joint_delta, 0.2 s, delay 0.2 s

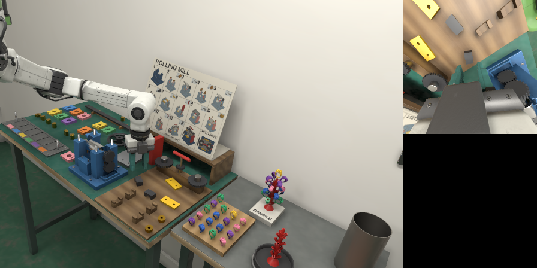R joints -49 63 97 98 -62 -87 57, 751 -52 84, -1 0 -100, -95 32 1, 35. Torso joints 565. Base. Camera 179 -851 741, 66 59 -46, 71 -70 12

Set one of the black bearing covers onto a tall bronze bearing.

R499490510492515516513500 B500500500
